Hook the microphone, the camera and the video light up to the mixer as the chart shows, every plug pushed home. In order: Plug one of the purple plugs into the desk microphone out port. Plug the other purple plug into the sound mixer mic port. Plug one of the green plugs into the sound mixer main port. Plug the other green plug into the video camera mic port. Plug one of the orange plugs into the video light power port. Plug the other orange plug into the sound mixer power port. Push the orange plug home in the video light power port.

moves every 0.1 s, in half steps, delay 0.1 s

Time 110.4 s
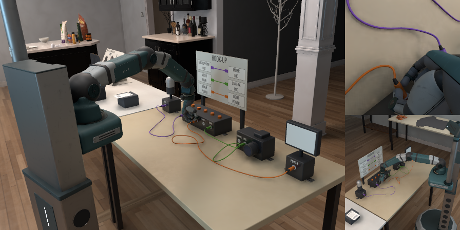C521 R522660642552580470446558561004t521533607i518559609m507545563e468559579

R496492502t497497499i500504499m499499509
R490486502500498500500
R479472502t499502499m500501504
R468460503502496499500t499498500i500502500m500501502
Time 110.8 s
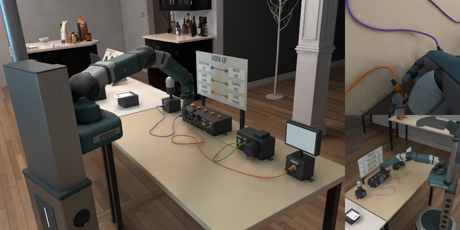C521 R521659643552580471445558561013t518527607i517567608m506543572e467557579

R462452492508498494500m500500502
R459454476516500491500t499495500i499505500m500500501
R460460458525506487500
R464466446532510484500t499495500i499505500
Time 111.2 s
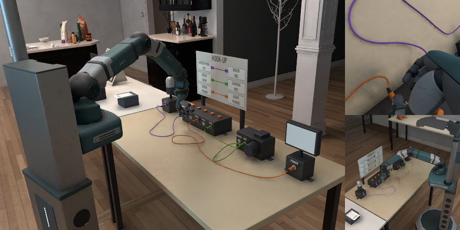C521 R514650641556580476447556563016t517525607i517569608m506543574e463540577

R465470439536510482500t499496500
R466474436536510482500t499496500i499505500
R466476436538510482500t499496500
R468476435538510482500t499495501i499505501
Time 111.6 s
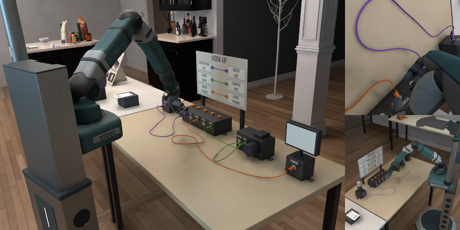C521 R506643630565576492459544580024t516520607i516574608m506543574e457520567

R468474435538510482500t499495502i499504502
R469474437539510483500t499496503i499504504
R472478440537508484500t500495506i500504505
R475480446532506484500i500505507
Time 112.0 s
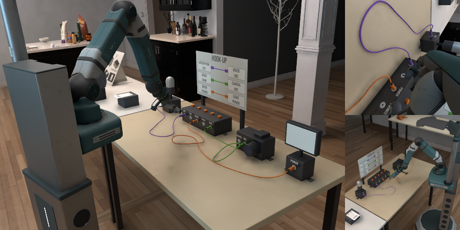C521 R499637617574567507470524592033t515514609i515580610m506543574e453511560

R482486458526506489500t500496506i500504506
R491492473517504493500t500498504
R499498487i500501502
R500500496t500499502
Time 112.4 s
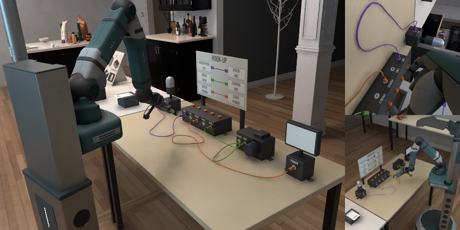C521 R495633609580558516475508596040t515509616i515586618m506543574e453510560

hold
hold
R514500487497502497500t500502497i500495493
R529500472491504495500t501512489i501488489
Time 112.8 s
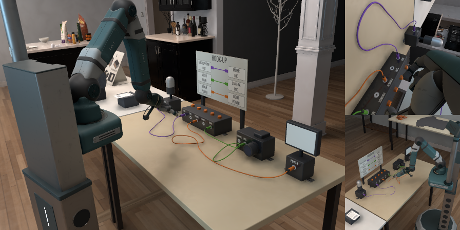C521 R495633608580558516475508596041t515508618i515586619m506543574e454510560

R553500451483506492500i501489490
R573500432476508489500t501510492i501490495
R587500419471508488500t501506497i501494499
R593500412470510491500t501509499i500495500
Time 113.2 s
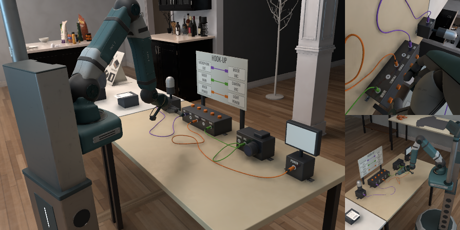C521 R507633596584554505480522595022t516521607i517572608m506543574e458509555

R596502409470510491500t501507500i501495500
R598504408469508494500t500501500i500498499
R600508407468506496500t500502498i501491497m500500498
R599510405469506498500t501500500i500498500m500500501
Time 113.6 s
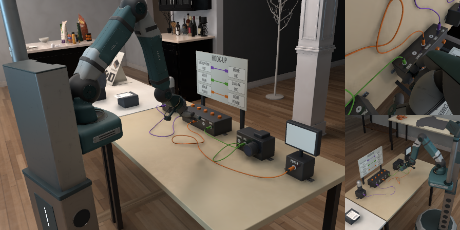C521 R527634578587548489487544589013t517527606i517567607m506543574e465508545

R597514406470504500500t500501500m500500501
R596516404470502502500t501507498i501494498m500500499
R597520406472502501500t500501501i500501501m500501500
R596522404473500503500t500499501
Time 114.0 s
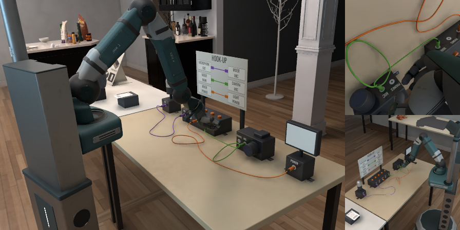C521 R547636558587545477488562578006t518531605i518561606m506543573e474511537

R595526407475498507500m500500501
R595528407475498508500
R595530407475496508500
R594532405475494508500
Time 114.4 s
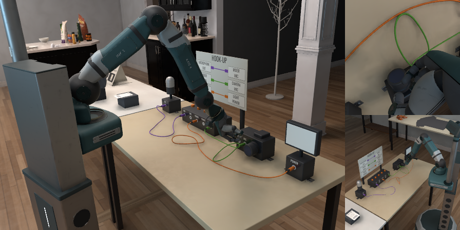C521 R566642539585544470484574565011t518529607i518565608m506544574e484518529

R592534406478492509500
R591536409481492511500
R588536416482490510500
R583538425485490511500
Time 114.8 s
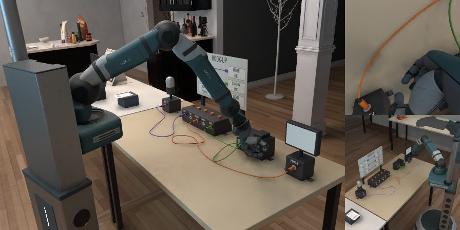C521 R586650521583545469475582551011t517529607i518565608m506544574e494531520

R575536442490494507500
R566534461495498504500
R549528477
R536522487
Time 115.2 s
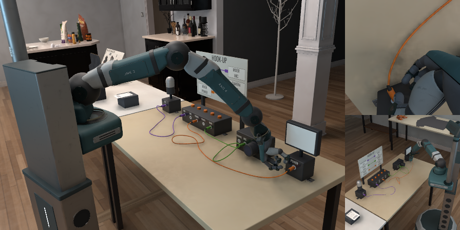C521 R601657510582548469469584545011t517529607i518565608m506544574e501547514

R523514492499500498500
R514508496
hold
hold
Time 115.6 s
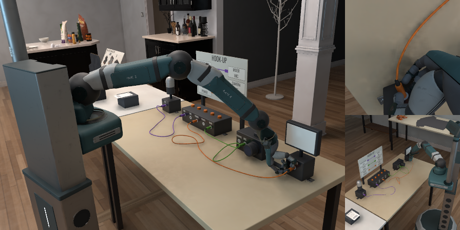C521 R605660508582547468469584544011t517529607i518565608m506544574e503555513

R500500500
hold
Rt500505500i500495500
hold
Ri500495500
Rt500502500i501494500
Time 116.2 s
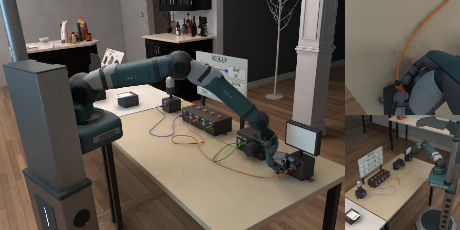C521 R605660508582547468469584544006t517532607i518562608m506543574e503555513

Ri501494500
Rt500502500i501494500
Rt500499499i500499499
Rt501502498i501496497m500500499
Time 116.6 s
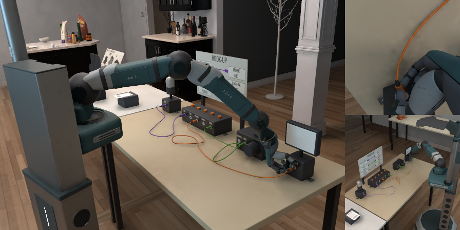C521 R605660508582547468469584544001t517534607i519557609m506543574e503555513

Rt501506496i501493495m500500497
Rt501509495i502491494
Rm500500497
Rt501508496i502490495m500500497
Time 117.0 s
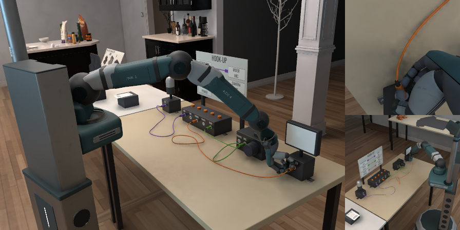C521 R605660508582547468469584544001t518534606i519556608m506544572e503555513

Rt500505498i500493497m500500497
R499500498t500504498i500494497m500500497
Rm500500497
Rt501505497m500500497
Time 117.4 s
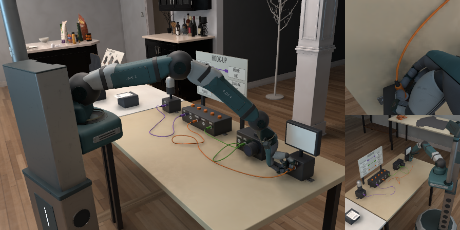C521 R605660508582547468469584544001t518534606i518556609m507544568e503555513

Rt501509495i502490494m500500497
R501500502t501511495i502488493m500501498
R502498504t502513493i503486491m500501498
R503500503i501487492m500501498
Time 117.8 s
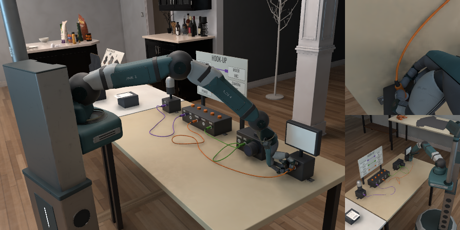C521 R605660508582547468469584544001t518534606i520556609m507544565e503555513

R503500503
R506498504t502515492i501485490
R510496509t502517490i503483488
R512494508t502519488i504481486
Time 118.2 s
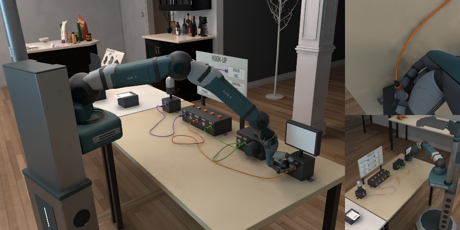C521 R605660508582547468469584545002t518534607i519556609m507545563e503555513

R513494510t502521486i504480484
R514494507i504480485
hold
R513494505499498498500t500521487
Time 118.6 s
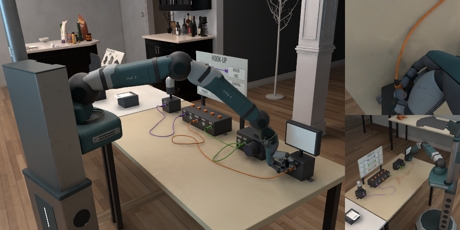C521 R606660509582548469468584545002t520534606i519556608m507545563e503556513

hold
hold
R511496504
R508498503
R504498500
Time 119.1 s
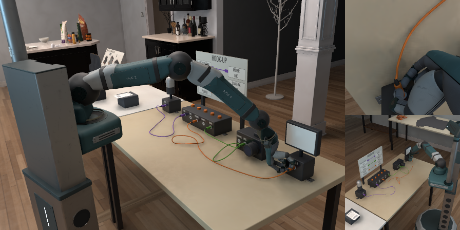C521 R606660509582547469468584544002t520534606i519556608m507545563e503556513

R502500499500502500500t499516491i503484489
R501500497t500506497i501494497
Rt500499500i500501500
Rt500497500i499503500
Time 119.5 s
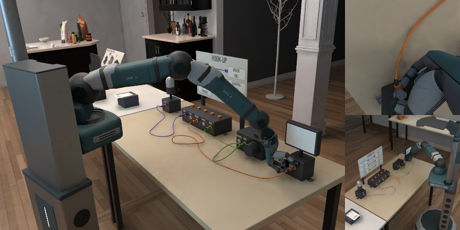C521 R605660509582547469469584544002t520534607i519556609m507545563e503555513

Rt500494500i499506500
R502500499t499491500i499512499m500499505
Rt498496500i499509499m500499506
Ri500504500m500500506
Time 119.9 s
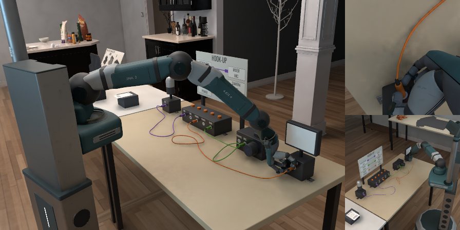C521 R606660509582547469469584545013t520527606i518565608m507544565e503556513

Rm500500506
R498498501t499501500i500499500m500500505
R496498502m500499504
R491494504
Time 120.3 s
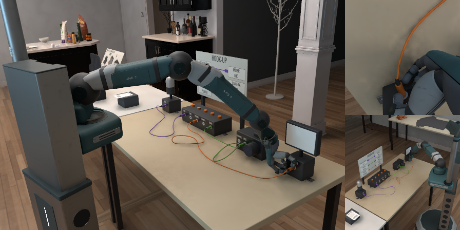C521 R606660509582547469469584545013t518527607i518566608m507544572e503556513

R483490505
R464480507500500500500m500500501
R447468508502502499500
R428458500504508500500
